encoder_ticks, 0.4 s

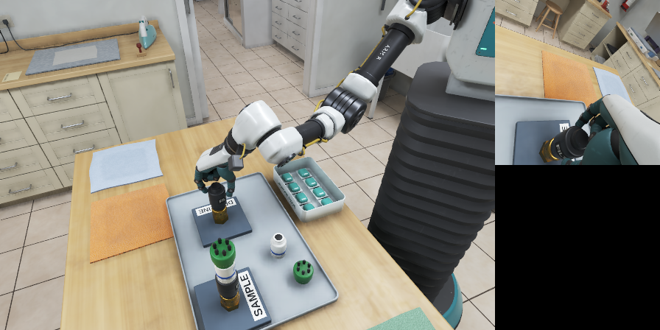R joints 38 19 68 -18 -90 61, 548 -488 126, 0 0 -100, 28 -96 0, 30, tips 14 15 124, 15 77 125, 7 44 65, -10 42 57, -22 42 52. Torso joints 429. Base. Camera 970 -123 656, -65 -42 -64, -51 86 -5
2477,2269,2823,1846,1028,2747,30,14,15,124,15,77,125,7,44,65,-10,42,57,-22,42,52,429,0,0,2048

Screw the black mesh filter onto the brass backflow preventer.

2356,2433,2993,2304,1193,2208,30,14,16,124,15,77,125,7,44,73,-10,41,65,-22,40,57,429,0,0,2048
